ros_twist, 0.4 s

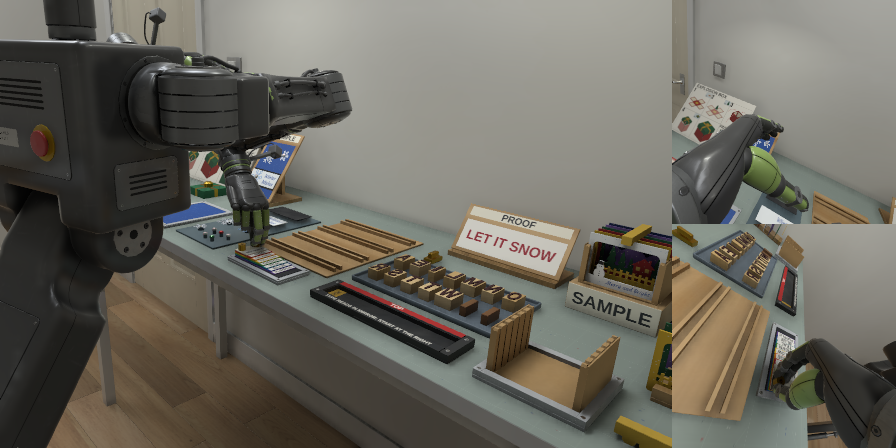R 373 -38 863, 0 -1 -100, -49 -87 0, 6, tips 15 37 124, 25 57 126, 6 58 126, -10 41 57, -22 41 51. L 495 152 1174, 51 -69 -51, -86 -43 -26, 96, tips 15 12 123, 21 -106 124, 4 -106 125, -13 -107 122, -28 -104 102. Base. Camera -461 -714 1229, 83 48 -30, 51 -86 4

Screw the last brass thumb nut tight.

right_twist: {linear: {x: 0.002, y: -0.001, z: 0.000}, angular: {x: 0.00, y: 0.01, z: -1.27}}
right_gripper: {position: 0.000}
right_thumb: {thumb_x: 0.000, thumb_y: 0.000, thumb_z: 0.000}
right_index: {index_x: 0.000, index_y: 0.000, index_z: 0.000}
right_middle: {middle_x: 0.000, middle_y: 0.000, middle_z: 0.000}
right_ring: {ring_x: -0.001, ring_y: 0.006, ring_z: -0.004}
right_little: {little_x: 0.000, little_y: 0.000, little_z: 0.000}
left_twist: {linear: {x: 0.000, y: -0.001, z: 0.000}, angular: {x: 0.00, y: 0.00, z: 0.00}}
left_gripper: {position: 0.096}
left_thumb: {thumb_x: 0.000, thumb_y: 0.000, thumb_z: 0.000}
left_index: {index_x: 0.000, index_y: 0.000, index_z: 0.000}
left_middle: {middle_x: 0.000, middle_y: 0.000, middle_z: 0.000}
left_ring: {ring_x: 0.000, ring_y: 0.000, ring_z: 0.000}
left_little: {little_x: 0.000, little_y: 0.000, little_z: 0.000}
cmd_vel: {linear: {x: 0.000, y: 0.000}, angular: {z: 0.000}}
